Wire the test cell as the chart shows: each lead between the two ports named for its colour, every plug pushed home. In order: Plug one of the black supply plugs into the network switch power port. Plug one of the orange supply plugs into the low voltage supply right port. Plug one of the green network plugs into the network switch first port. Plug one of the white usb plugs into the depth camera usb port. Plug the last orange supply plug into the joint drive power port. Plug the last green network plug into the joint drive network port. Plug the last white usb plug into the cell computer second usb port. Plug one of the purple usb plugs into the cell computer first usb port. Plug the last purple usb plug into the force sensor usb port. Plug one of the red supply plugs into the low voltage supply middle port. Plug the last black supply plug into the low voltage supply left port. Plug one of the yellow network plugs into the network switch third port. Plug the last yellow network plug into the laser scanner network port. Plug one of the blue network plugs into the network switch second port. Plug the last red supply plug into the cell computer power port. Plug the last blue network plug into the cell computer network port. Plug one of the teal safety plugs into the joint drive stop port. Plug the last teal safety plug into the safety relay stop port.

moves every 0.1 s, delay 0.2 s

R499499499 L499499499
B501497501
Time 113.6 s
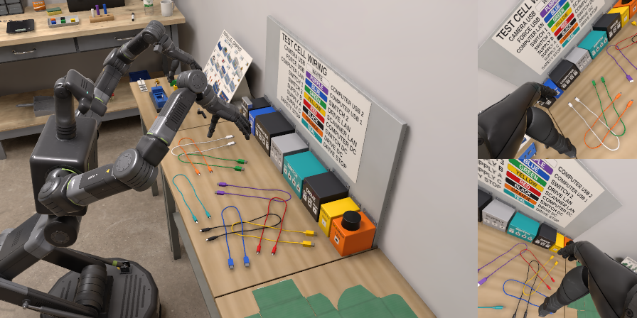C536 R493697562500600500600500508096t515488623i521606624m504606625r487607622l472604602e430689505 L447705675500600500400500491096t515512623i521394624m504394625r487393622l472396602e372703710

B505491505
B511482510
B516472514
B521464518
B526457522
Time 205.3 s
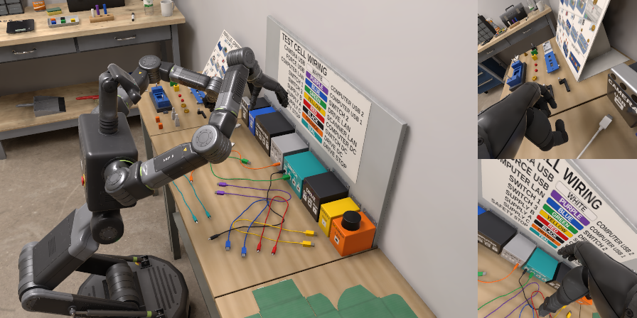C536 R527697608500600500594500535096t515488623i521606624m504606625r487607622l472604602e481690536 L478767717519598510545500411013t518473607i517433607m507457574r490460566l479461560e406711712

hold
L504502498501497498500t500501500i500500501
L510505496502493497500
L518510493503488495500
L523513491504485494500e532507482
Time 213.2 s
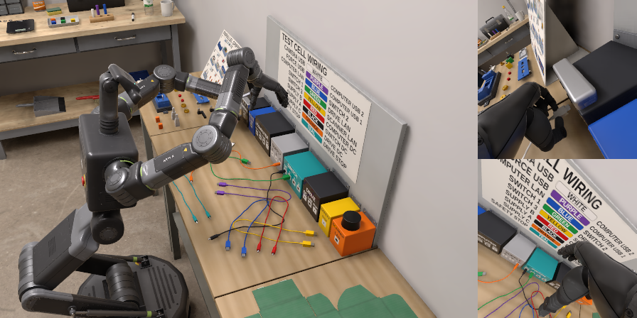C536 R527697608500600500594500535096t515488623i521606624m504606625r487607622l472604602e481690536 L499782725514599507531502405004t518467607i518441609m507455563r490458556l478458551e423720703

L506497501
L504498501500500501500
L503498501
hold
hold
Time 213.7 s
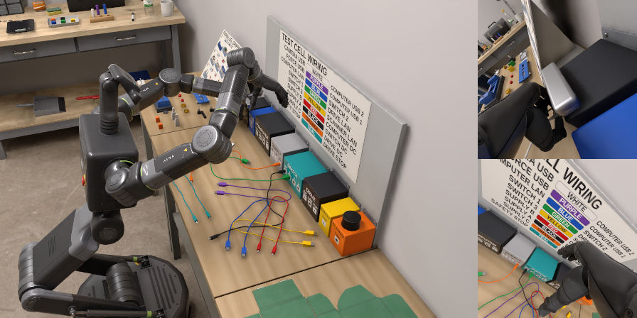C536 R527697608500600500594500535096t515488623i521606624m504606625r487607622l472604602e481690536 L502782726507600505531503405004t518467607i518441609m507455563r490458556l478458551e428721699

hold
L502498499500499499500
L504498499500498499500
L506498499500497499500t502478486i505523482r500499500
L509498499500497500500
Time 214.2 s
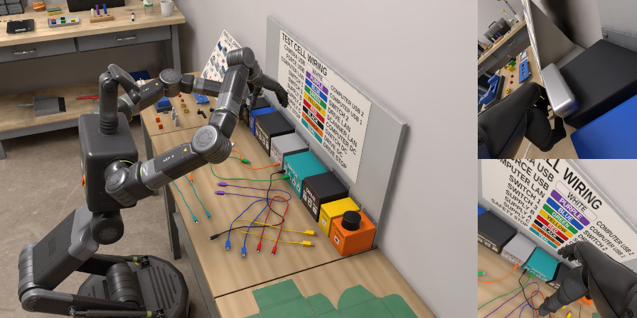C536 R527697608500600500594500535096t515488623i521606624m504606625r487607622l472604602e481690536 L502782726507600505532502405004t517467607i518441609m507455563r490458556l478458551e428721698

L509498499
L508497499501499499500
L507497499
L505498500
hold
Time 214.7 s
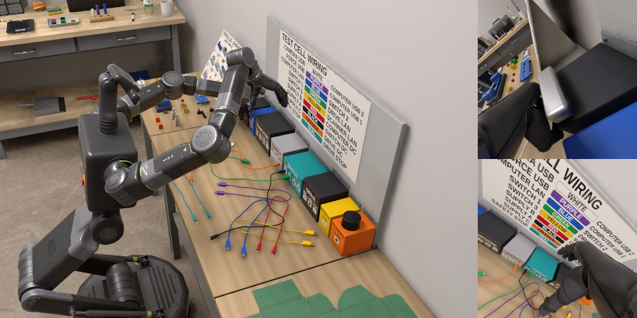C536 R527697608500600500594500535096t515488623i521606624m504606625r487607622l472604602e481690536 L504781727507600506536503407004t513466606i519441609m507455563r490457556l478458551e431722695

Lt508479487i505523482
hold
hold
L503498498
hold
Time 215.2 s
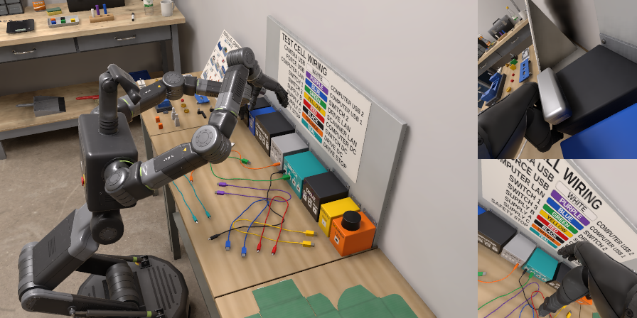C536 R527697608500600500594500535096t515488623i521606624m504606625r487607622l472604602e481690536 L504782727507600506536503407004t513466607i518441609m507455563r490457556l478458551e431723695

Lt508482489i505521485
L502498498t508484491i504519487
L501498499t508485492i504517488
L500499499t508486493i504516489
L499499500t503493497i501509495
Lt498500500i500500501
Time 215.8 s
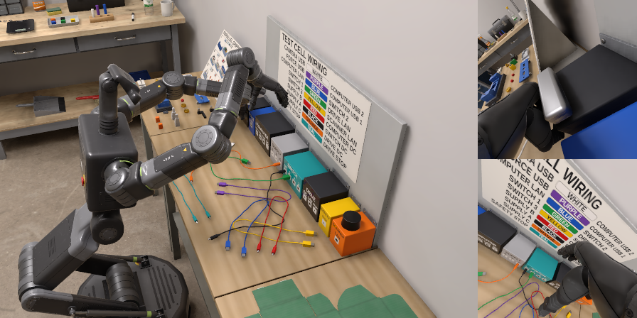C536 R527697608500600500594500535096t515488623i521606624m504606625r487607622l472604602e481690536 L504782727507600506535503406004t516467607i518441609m507455563r490457556l478458551e431722695

L500498500i500499500
Lt498501500i500498500
Lt500502499i500498499
Lt500504500i500497500
Lt501505499i499495499m500501504r500501502l500501503
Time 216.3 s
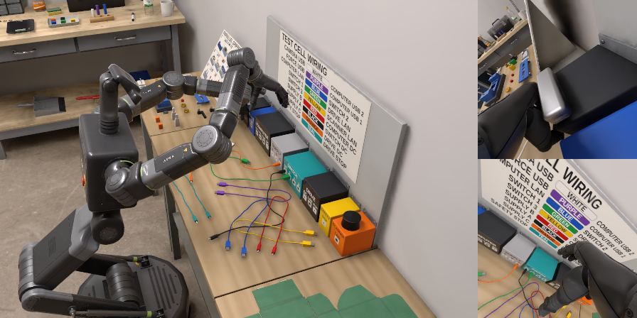C536 R527697608500600500594500535096t515488623i521606624m504606625r487607622l472604602e481690536 L504782727507600506535503406007t514469607i518439609m507455563r490457556l478458551e431722696

Lt502503500m500502507r500502506
Lt503500500i500498499m500502507r500501505l501502506
Li500500499m500500506r500501503l500501503
L498499499501500499500t502499500m500500504r500500502
L496500498501500497500m499500503r500500502l500500502
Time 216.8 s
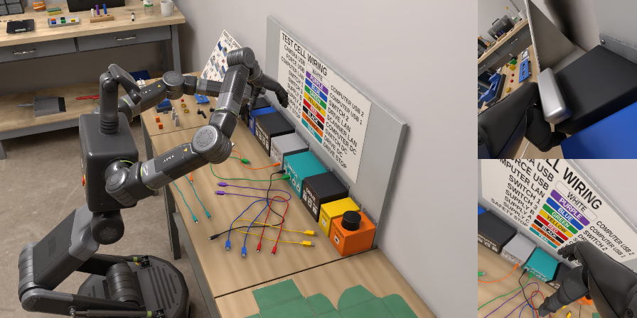C536 R527697608500600500594500535096t515488623i521606624m504606625r487607622l472604602e481690536 L504781727507600506535503406011t516472607i517434608m507457571r490459561l479460556e431722696

L493500497502500493500r500500502e487494512
L490501495503501489500m500500501r500500502
L488501494503501487500r500500502l500500502
L488502493502501487500
L490500495501500490500
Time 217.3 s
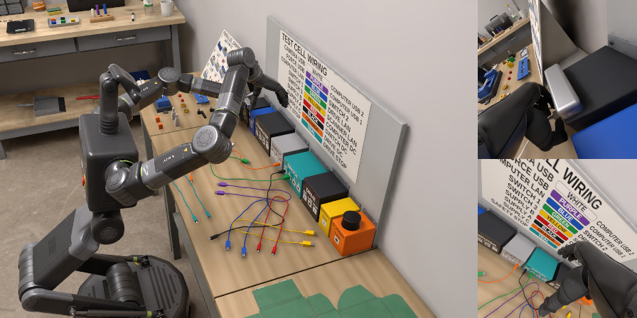C536 R527697608500600500594500535096t515488623i521606624m504606625r487607622l472604602e481690536 L502782725520597510535502406011t517471607i517434608m506457574r490459564l478460558e423720703

L493499496r500501501l501500501
hold
L498499498500500500500
hold
Lt500495500i501505500
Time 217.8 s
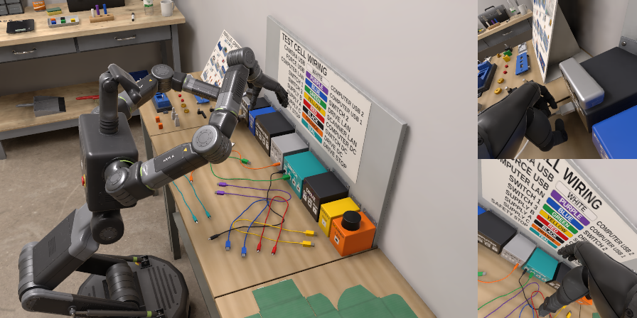C536 R527697608500600500594500535096t515488623i521606624m504606625r487607622l472604602e481690536 L499783724529595511535500406011t517471607i517434608m507457574r490460566l479461560e418720707

hold
Li500505500
Li500505500
Lt500499500i500505500
Lt500499500i501505500
Lt500497500i501505500
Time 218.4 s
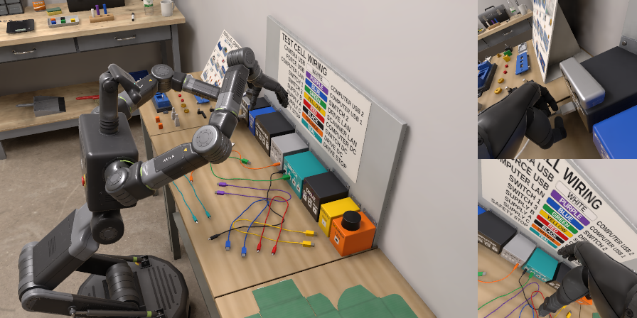C536 R527697608500600500594500535096t515488623i521606624m504606625r487607622l472604602e481690536 L499783724529595511535500406002t517466607i518441608m507457574r490460566l479461560e418720707

Lt500497500i501505500
Lt500497500i500505500
Lt500499500i500500499
Lt501496497i501505497r500500499l500500499
Lm500500498r500500498l500500498
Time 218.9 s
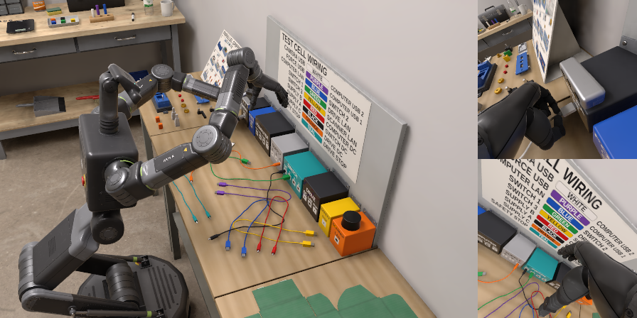C536 R527697608500600500594500535096t515488623i521606624m504606625r487607622l472604602e481690536 L499783724529595511535500406000t517464607i519447609m507457574r490460566l479461560e418720707

L500498499m500500497r500500497l500500497
L502498499t500495498i501506497m500500497
L504498500m500500497r500500497l500500498
L507498500t501494497i501507496m500500497l500500498
L509498500t501493497m500500497r500499497l500500498
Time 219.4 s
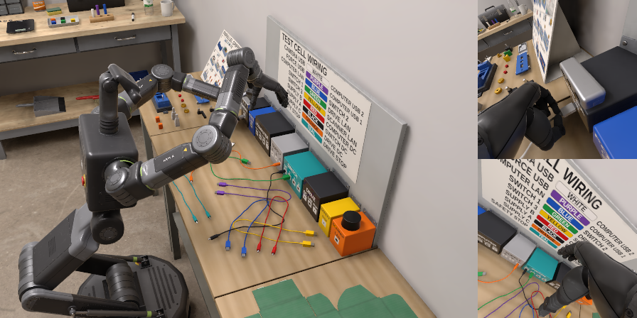C536 R527697608500600500594500535096t515488623i521606624m504606625r487607622l472604602e481690536 L499783724529595511535500406000t517463606i519447608m507457571r490460563l479460557e418720706

L510498501t502493496i501508495m500500497l500499498
L511497502t502492496i502509495
L511496503m500499498r499499498l500499498
Lt502491495i502510494
hold
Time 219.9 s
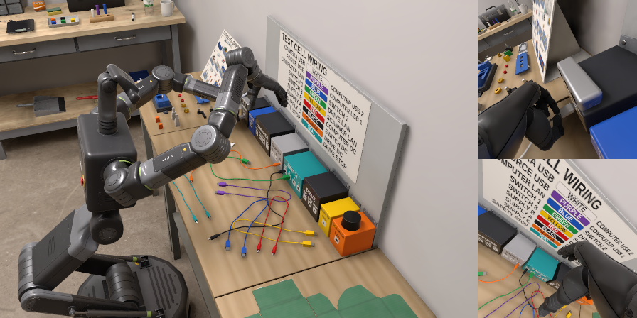C536 R526696608500600500594500535096t515488623i521606624m504606625r487607622l472604602e481690536 L500783725528595511536500407000t516463606i519447608m507456567r490459560l478459554e420721705

Lt502490495i502511493m500500499r500499499l500500499
L509497500t502489494i502512492m500500498r500499499
hold
Lt502488494i502513492r500499498l500499499
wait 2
L507498500
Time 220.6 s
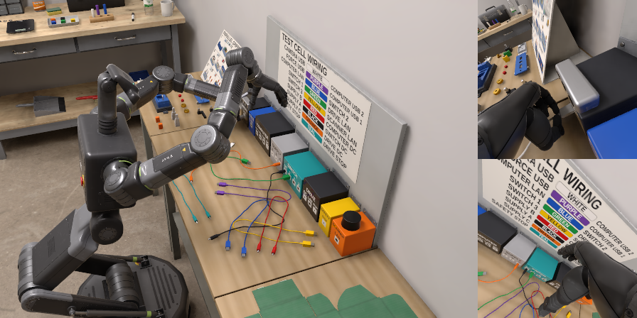C536 R526696608500600500594500535096t515488623i521606624m504606625r487607622l472604602e481690536 L501783725528595511536500407000t516463606i519447609m507456564r490457556l478458551e420721705

L505498500
L503498500
L501499500500500500500m500499499
Lt502493496i501507494m500500501r500501502l501501501
Lt502502499i500496498m500500506r500502506l501501503
Lt501509500i499488499m500503507r500502505l501502504
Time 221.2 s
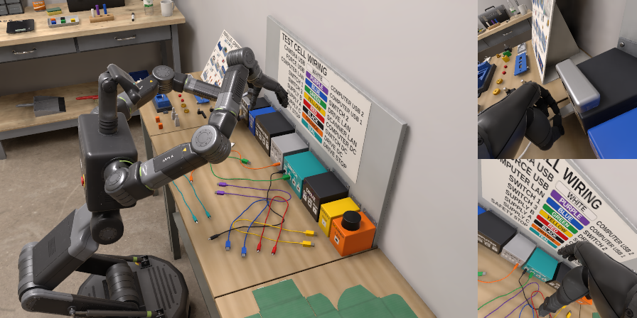C536 R527697608500600500594500535096t515488623i521606624m504606625r487607622l472604602e481690536 L501783725528595511536500407000t516463606i519447609m507455563r490457556l478458551e420721706

Lt501510501i498487500m499501508r500502507l501502507
Lt500511502i498488501r500501505
Lt501505501i500496500m500499504
Lt500501500l500500501
L498497499t500498500i500502500m500500501
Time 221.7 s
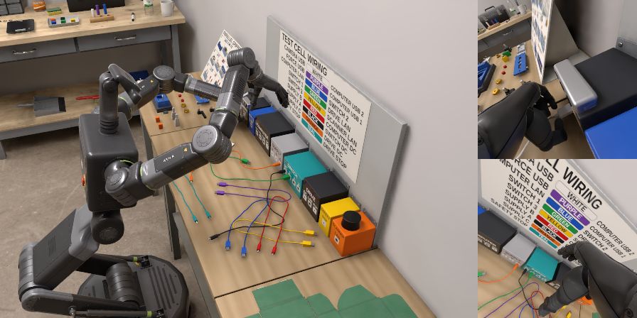C536 R527697608500600500594500535096t515488623i521606624m504606625r487607622l472604602e481690536 L501783725528595511535500406013t517473607i517433608m506457573r490460565l479461559e420721706

L498495498
L496492498t500499500
L493486497e497490501
L488482495
L481479492
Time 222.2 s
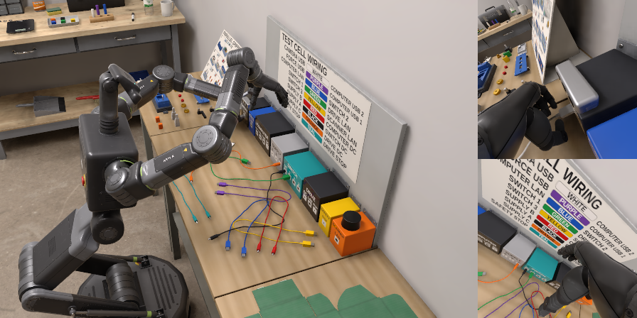C536 R527697608500600500594500535096t515488623i521606624m504606625r487607622l472604602e481690536 L500781725528595511535500406012t517472607i517434608m506457574r490460566l479461559e418719706

L474480490
L469479489
L468481488
L474484490
L482489492
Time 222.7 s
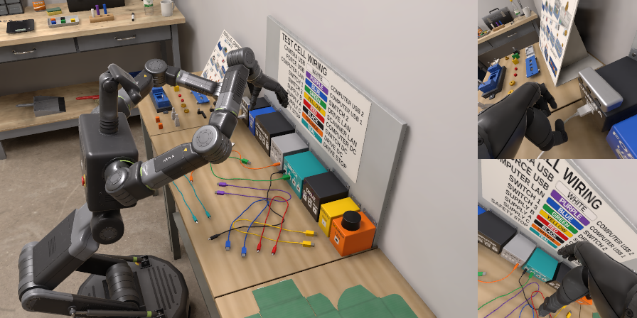C536 R527697608500600500594500535096t515488623i521606624m504606625r487607622l472604602e481690536 L489772721529595511535500406012t517472607i517434608m506457574r490460566l479461559e408713712

L490494495
L496497498
hold
hold
hold
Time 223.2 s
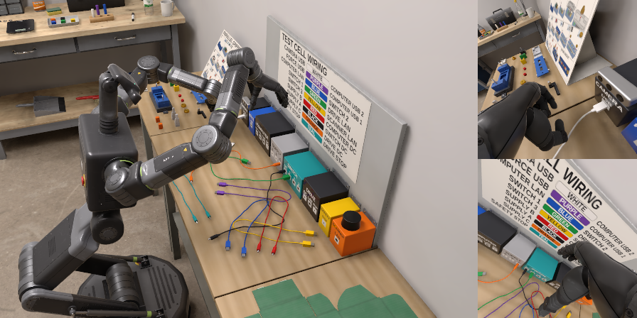C536 R527697608500600500594500535096t515488623i521606624m504606625r487607622l472604602e481690536 L483769719528595511535500406012t517472607i517434608m506457574r490460566l479461559e404713713

Rm500499500
Ri498500500m500485500r500492501l500499501
Ri496500500m500453485r500462496l502480507
Ri495500500m501445465r502437471l505448498
Rm502458453r502446450l507438471
Ri498500500m502482464r502473451l505459452
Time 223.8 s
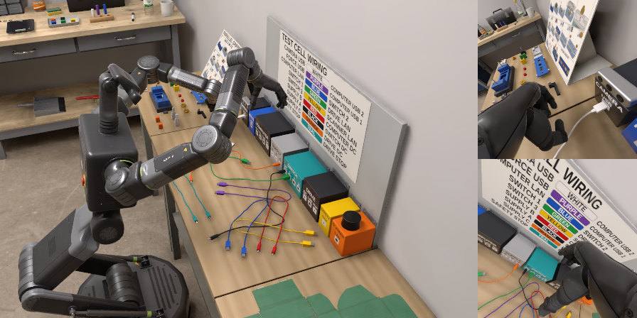C536 R527697608500600500594500535080t515488623i517606624m504561611r487566616l474580609e481690536 L483769719528595511535500406012t517472607i517434608m506457574r490460566l479461559e404713713

Rr501495473l502486464
Rl500501485
Rr500501497l501500498
R498501499500502500500t500505501i500495501r500501498l501500496 L497496497500502500500
R495504500500505500500t500511501i500489501 L494492495500505500500e493494502
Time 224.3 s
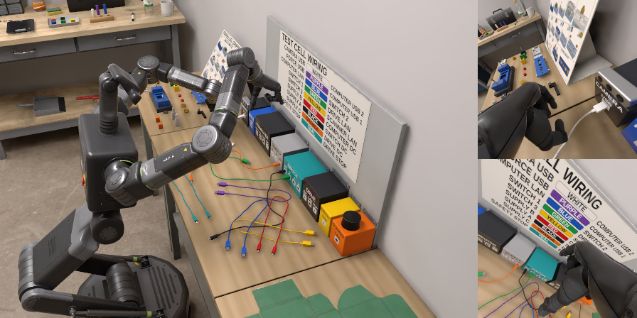C536 R527697608500600500594500535072t515488623i516605624m506543575r490540567l478539563e481690536 L483769719528595511535500406012t517472607i517434608m506457574r490460566l479461559e404713713

R490508501500510500500t500512501i500489501 L488486492500509500500
R486512502501516500500t500511500i500488496 L481480489500514501500
R483514503501519500500t500510494i500487487 L476476487500518501500
R482516504501521500500t500512487i500486483e496493505 L475474486500519501500
R482517503500521500500t501511483i501489487e492487505 L476474485500520501500
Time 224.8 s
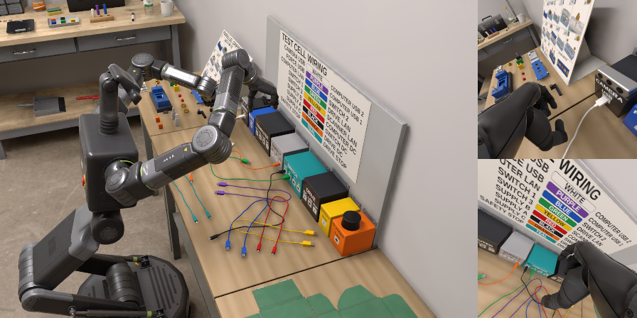C536 R522701609500600501599500516045t515504624i516586621m506543575r490540566l479539560e481690536 L477762715529596506518500402012t517472607i517434608m506457574r490460566l479461559e394710716

R482516502500521500500t501509487i501490494e489483506 L476474485500519501500
R483517503501521500500t501511494i501490499e487481508 L476474485500519501500
R483516503501521500500t501511498i501495500e485480511 L476473485500520501500
R482516503501521500500t501511499i501495500e484480513 L476473485500520502500
R482517503500520500500t499501499i500498499m500500499e483481516 L476474485500520502500
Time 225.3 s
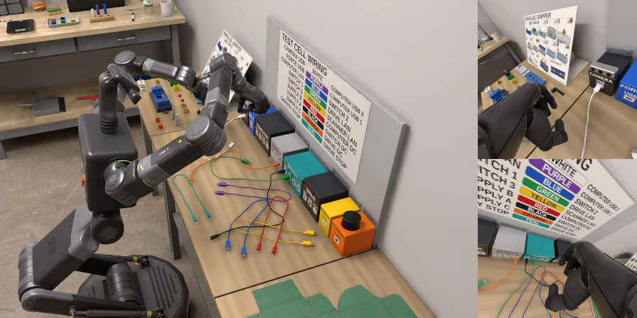C536 R514710612501600502598500481019t517522607i517569608m506543575r490540566l479539560e476681539 L465749708528596496485501401012t517472607i517434608m506457574r490460566l479461559e377710720

R483516503500520500500t499503498i501491496m500500497r500500498l500500498e482481518 L477473485500519501500
R483517503501521500500t500497500i500498500m500501500r500500501l500500499e486488519 L477474485500519501500
R482516503501521499500t501502500m500500501r500500501 L477474485500519501500
R482517503500521500500i500499501r500500501 L477474484500519501500
R483516503500520500500t501510497i502490496m500500498r500500498l500501499e494499521 L480477486500517501500
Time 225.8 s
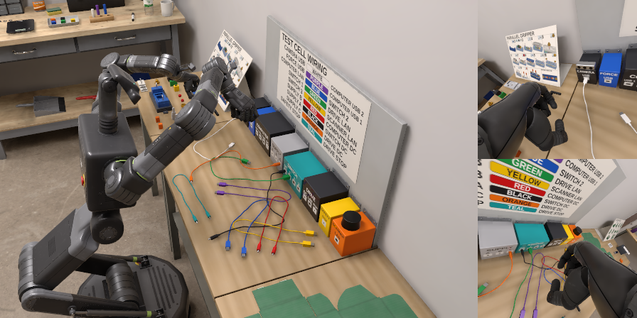C536 R505719614502600503585500447013t517526606i518565607m506544574r490540566l479539559e469674548 L453737700523596488453500412012t517472607i517434608m506457574r490460566l479461559e363713720

R483517503501521500500t500501500i500500501m499500500r500499500l500500501e490495522 L484482489500513501500
R482516503501521499500t500500501m500500501r500500501l500500501e490496521 L490488493500508500500
R482516503500521500500r500500501e493501521 L495494496500504500500
R483517503500520500500 L498498498
R484517503500520500500
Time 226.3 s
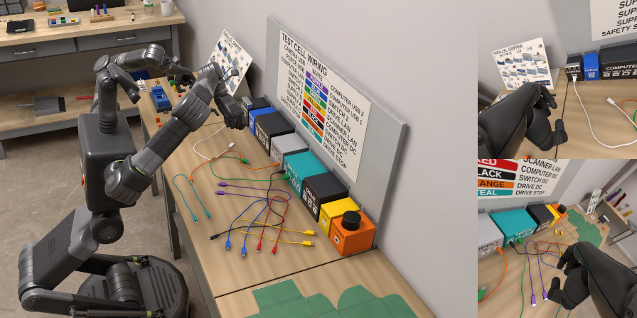C536 R497728616504600503561500421009t517529606i518564608m506543574r490540566l478539560e465674558 L446730696520597484437500422012t517472607i517434608m506457574r490460566l479461559e358715720

R483517503501520499500e503511517
R482516503501521499500e509517515
R482517503500521500500
R482516503500521500500
R482516503500520500500
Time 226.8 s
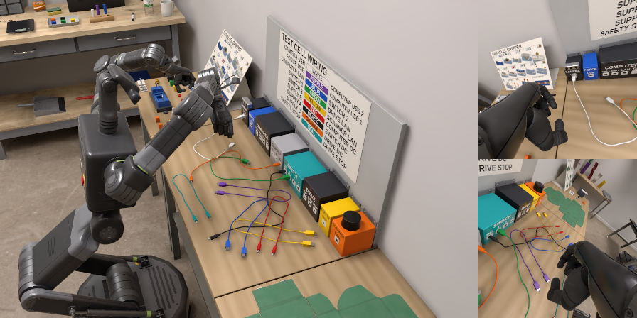C536 R488737618505600501527500404010t517529606i518565608m506543575r490540566l478539560e467680566 L446730696520597484437500423012t517472607i517434608m506457574r490460566l479461559e358715720

R482516503500520499500
R483517503500521499500
R483517503501521499500
R483517503501521500500e507515508
R483517503500520500500e511520506
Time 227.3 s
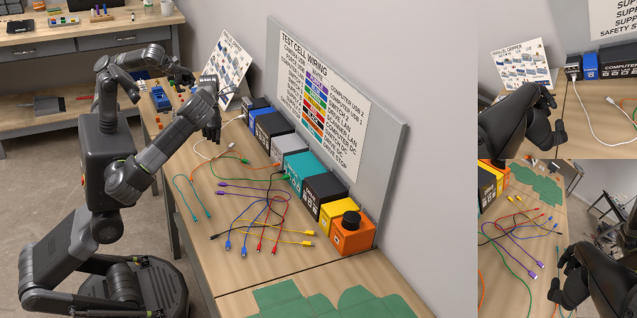C536 R480745620507600499495500400010t517529606i518565608m506543575r490540566l478539560e467684572 L446730696520597484437500423012t517472607i517434608m506457574r490460566l479461559e358715720

R482517503500521500500e513523506
R482517503500521499500e513524504
R483517503500521499500e514526503
R483517503500521500500e515529502
R483516503500521500500e515530501
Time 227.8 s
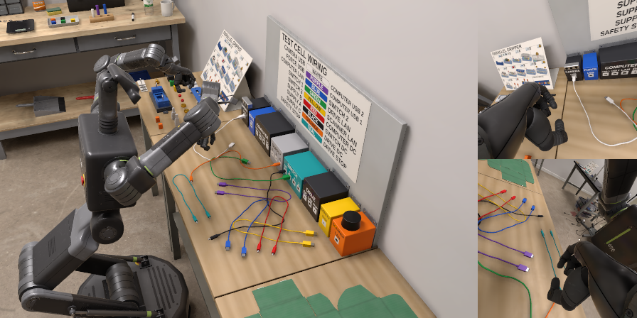C536 R472754622507600497461500408010t517529606i518565608m506543575r490540566l478539560e473695574 L446730696520597484437500423012t517472607i517434608m506457574r490460566l479461559e358715720

R482517503500521500500e514531499
R483516504500520499500e512529497
R482517503500521499500e510525498
R483517503500521500500e509523497
R483516503500521500500e508521496
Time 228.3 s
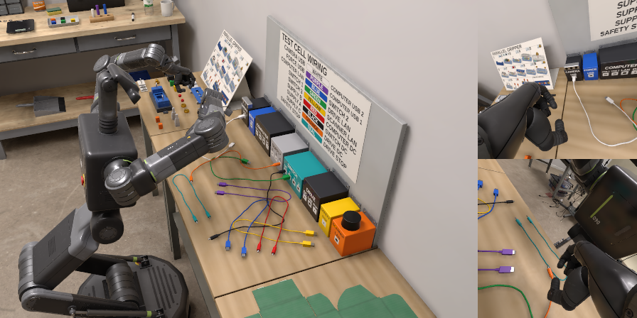C536 R463763625507600494431500427010t517529606i518565608m506543575r490540566l478539560e480709573 L446730696520597484437500423012t517472607i517434608m506457574r490460566l479461559e358715720

R483517503500521500500e507518495
R483517503500521499500e505512496
R483517503500521500500
R483516504500520500500
R485514503500518500500
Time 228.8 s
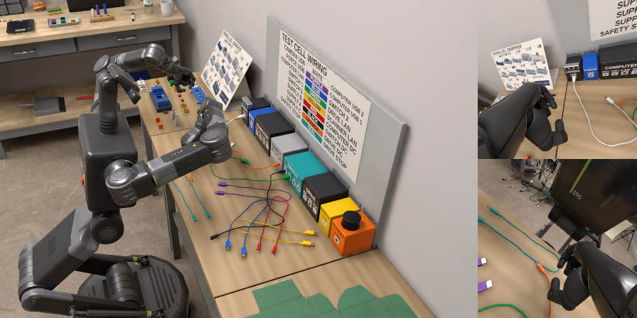C536 R455772627505599491410500456010t517529606i518565608m506543575r490540566l478539560e483716570 L446730696520597484437500423012t517472607i517434608m506457574r490460566l479461559e358715720

R488511502500514500500
R492507500500509500500
hold
hold
hold
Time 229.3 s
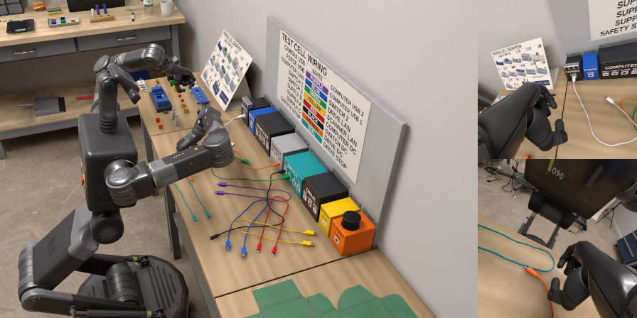C536 R450777628503599489403500476010t517529606i518565608m506543575r490540566l478539560e484718568 L446730696520597484437500423012t517472607i517434608m506457574r490460566l479461559e358715720

hold
hold
R499498498 L500499498
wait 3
R501503495501497500500t500499500i500501499
R502509490501493500500
R504516483500488500500i500501500
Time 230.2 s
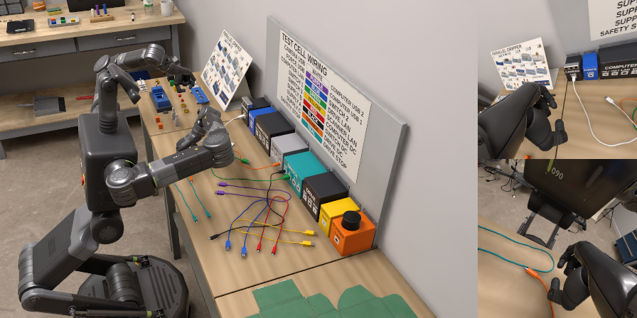C536 R450777628503599489403500476010t517529606i518565608m506543575r490540566l478539560e485718568 L446730696520597484437500423012t517472607i517434608m506457574r490460566l479461559e358715720

R506521480500485500500
R506522480500486500500
R504520484500489500500
R503516489500494500500
R501513494500497500500
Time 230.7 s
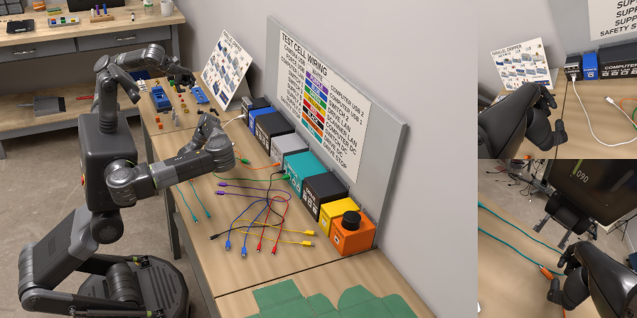C536 R453786620504599491410500457011t517528606i518566608m506543575r490540566l478539560e486723565 L446730696520597484437500423012t517472607i517434608m506457574r490460566l479461559e358715720

R501510496
R500507498
hold
hold
Rt500503500i500498501
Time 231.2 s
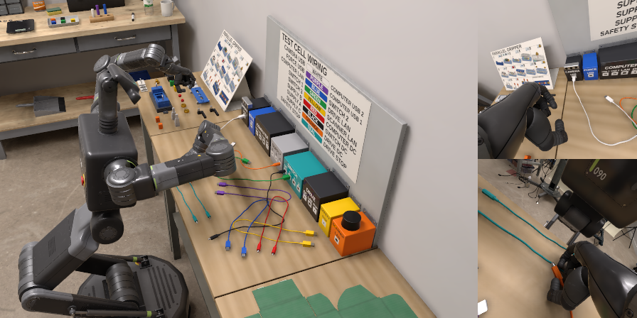C536 R453791618505599491412500453011t517528606i518565607m506543575r490540566l478539560e487726565 L446730696520597484437500423012t517472607i517434608m506457574r490460566l479461559e358715720

Rt500505500i500496501
hold
Ri499501501
Rt500502498i500497499m500500499
Rt501510494i502489495m500500497r500500497l501501498
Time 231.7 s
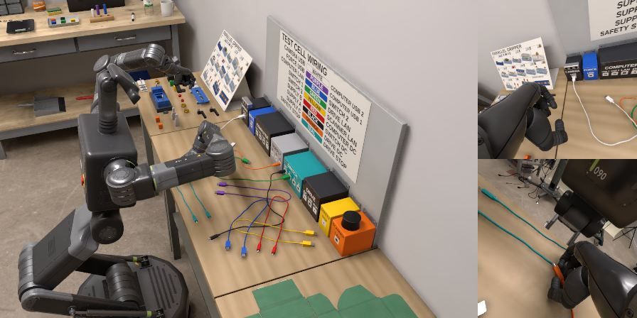C536 R453791618504599491412500453006t518532606i518563607m506543575r490540566l478539560e487726565 L446730696520597484437500423012t517472607i517434608m506457574r490460566l479461559e358715720

Rt502517490i503482491
Rt503519490i504481490m500500497r500500497l501500497
Rm500500497r500500497l501500497
R499497498t503517492m500500497r500500497
R499496499t503517491i503482490m500500497r500500497l500500498
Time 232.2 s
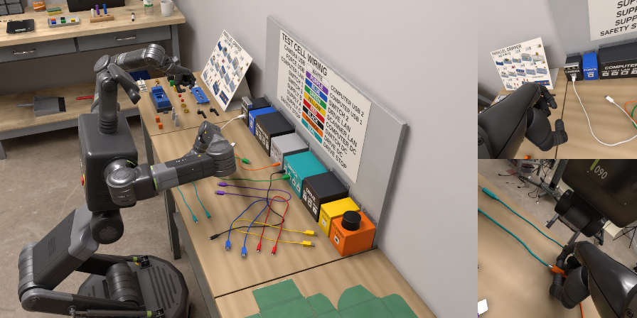C536 R454792618505599491412500453000t517538603i521558605m506543571r490540563l479539557e487726565 L447730696520597484437500423012t517472607i517434608m506457574r490460566l479461559e358715720

R499491499t503518489i504482489m500500497r500500497l500500498
R499486499i504481488m500500497l500500498
R500478499m500500497r500501497l500501498
R500474499
R500475499m500501498l500501498
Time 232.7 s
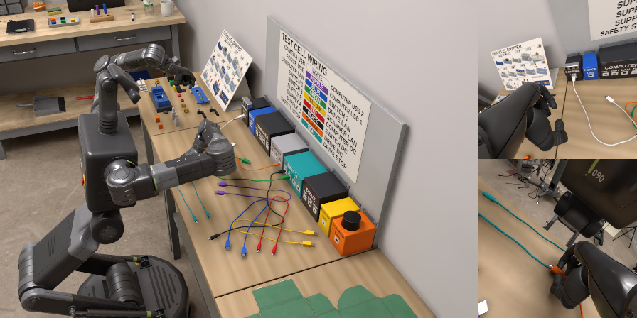C536 R453788618505599491412500453000t517539604i519558607m506543566r490540559l479540553e487723565 L446730696520597484437500423012t517472607i517434608m506457574r490460566l479461559e358715720

R499482498
R499490498m500501498r499501499l500501499
hold
R500498499
Ri504480486r500502499
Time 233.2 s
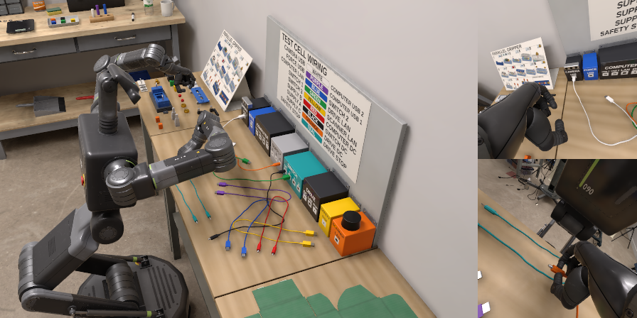C536 R453779618505599491412500453000t517539604i519559607m506545563r490541557l478541551e486719564 L446730696520597484437500423012t517472607i517434608m506457574r490460566l479461559e358715720

hold
hold
hold
hold
hold
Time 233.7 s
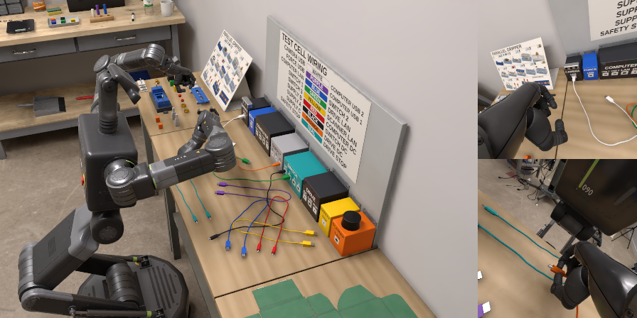C536 R453779618505599491412500453000t517539604i519558607m506545563r490543556l478542551e486719564 L446730696520597484437500423012t517472607i517434608m506457574r490460566l479461559e358715720

hold
hold
hold
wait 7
R505497495500497500500
R511495490500492500500
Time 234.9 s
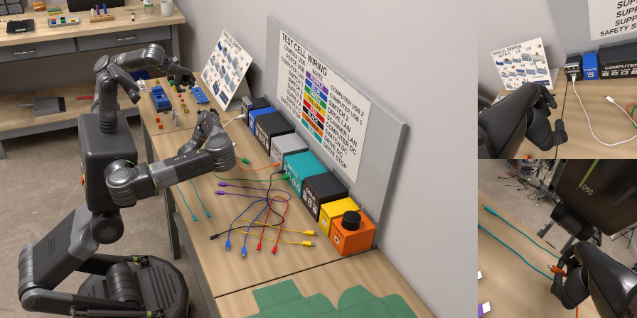C536 R453779618505599491412500453000t517539604i519558607m506545563r490543556l478542551e486719564 L446730696520597484437500423012t517472607i517434608m506457574r490460566l479461559e358715720

R519491484499486499500
R525489479499482499500
R529488476499480498500
R530488475499479498500e500483489
R530487475498479498500e497473489
